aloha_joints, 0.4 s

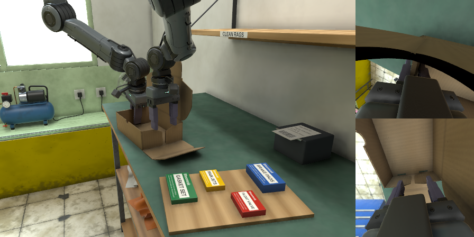R joints 13 29 -64 90 -50 -58 21, 257 -121 77, 1 0 -100, 100 -1 1, 60. L joints 3 15 -58 76 -6 -77 61, 263 106 30, 2 26 -97, -4 -97 -26, 23. Torso joints 704. Base. Camera -169 -836 378, 53 79 -32, 83 -56 -1
[0.052, 0.258, -1.010, 1.320, -0.109, -1.336, 1.060, 0.25, 0.225, 0.513, -1.112, 1.567, -0.874, -1.013, 0.366, 0.64, 0.704, 0.000, 0.000, 0.000]

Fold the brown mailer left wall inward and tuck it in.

[0.104, 0.234, -1.095, 1.253, -0.065, -1.412, 1.083, 0.15, 0.228, 0.505, -1.122, 1.527, -0.854, -0.990, 0.346, 0.66, 0.702, 0.000, 0.000, 0.000]
